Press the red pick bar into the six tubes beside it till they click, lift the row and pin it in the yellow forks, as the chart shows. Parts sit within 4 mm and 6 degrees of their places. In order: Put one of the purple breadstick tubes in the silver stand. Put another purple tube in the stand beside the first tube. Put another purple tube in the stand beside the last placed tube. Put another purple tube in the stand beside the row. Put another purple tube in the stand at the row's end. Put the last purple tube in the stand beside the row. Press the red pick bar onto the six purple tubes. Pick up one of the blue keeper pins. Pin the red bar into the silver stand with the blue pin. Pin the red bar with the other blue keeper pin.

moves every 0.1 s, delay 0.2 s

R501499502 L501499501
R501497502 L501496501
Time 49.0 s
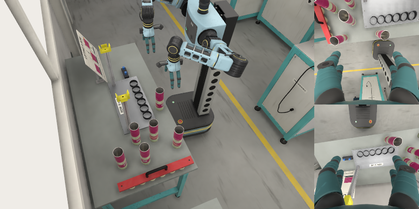C554 R487723529500600500524500403112t519434631i519566631m481566631r481434631e489679605 L521723459500600500476500597112t519566631i519434631m481434631r481566631e594683442

R501490502e500491499 L501490501e499490500
R501481501e500482499 L501481502e500481500
R501475501e500475499 L501475502e500475500
R501475501e500475499 L502475502e500475500
R501481502e500481499 L502481501e500481500
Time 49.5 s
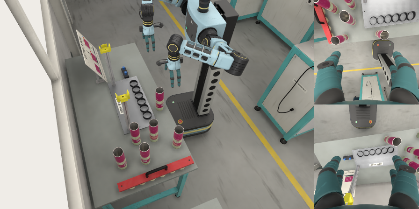C554 R486719529500600500524500403112t519434631i519566631m481566631r481434631e489676605 L521719459500600500476500597112t519566631i519434631m481434631r481566631e594681442

L501490501e499489500
hold
hold
hold
hold
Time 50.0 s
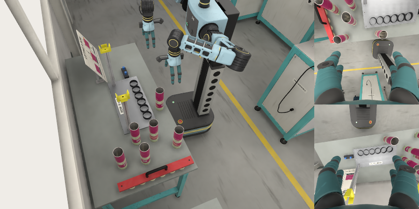C554 R487713529500600500524500403112t519434631i519566631m481566631r481434631e489669605 L521713459500600500476500597112t519566631i519434631m481434631r481566631e594674442

hold
B506503504
B517509511
B530517520
B539522527
B543525530
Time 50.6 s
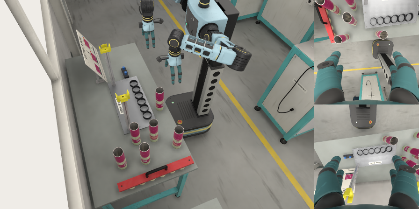C554 R486713527500600500525500403112t519434631i519566631m481566631r481434631e487669602 L521713457500600500475500597112t519566631i519434631m481434631r481566631e593673440

B542524529
B535520524
B524513516
hold
L505496508
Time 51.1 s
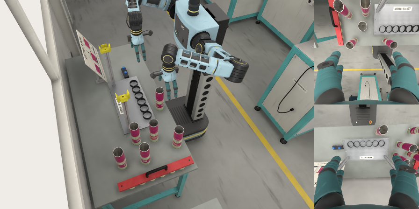C554 R471714497500600501535501406112t519434631i519566631m481566631r481434631e465669573 L513714431501600501465499593112t519566631i519434631m481434631r481566631e589674424

hold
hold
hold
hold
hold
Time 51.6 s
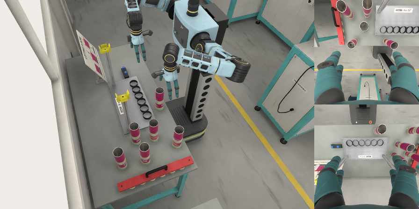C554 R472713498500600500536500407112t519434631i519566631m481566631r481434631e465669573 L515713433500600500464500593112t519566631i519434631m481434631r481566631e589674424

hold
hold
hold
hold
hold
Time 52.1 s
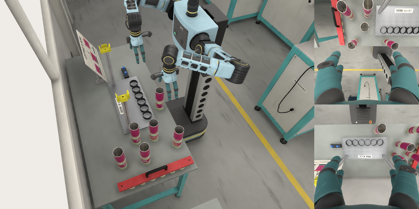C554 R471713497500600500536500407112t519434631i519566631m481566631r481434631e465669573 L514713431500600500464500593112t519566631i519434631m481434631r481566631e589674424

hold
R499500500498501501500
R494502497495503502500
R486506491490505504500
R477509483485508507500
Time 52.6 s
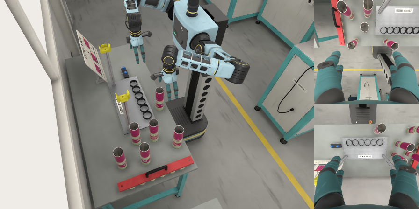C554 R471713497500600500535500407112t519434631i519566631m481566631r481434631e465669573 L514713431500600500464500593112t519566631i519434631m481434631r481566631e589674424

R468510476479510509500e491514511
R461509471473512511500e488520515
R455505467466513513500e486525520
R452500465460512514500e486527525
R452492465455509515500e487530529
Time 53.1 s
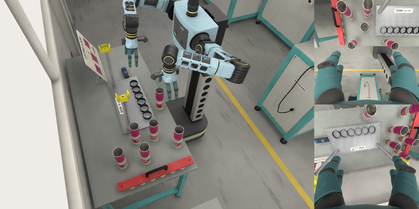C554 R460717488489597478525481405112t519434631i519566631m481566631r481434631e462673576 L514713431500600500464500593112t519566631i519434631m481434631r481566631e589674424

R457483469452505515500
R468474475449499514500
R482466485449491515500e492539540
R491455501451482521500e496538547
R490443524456476532500e502536554
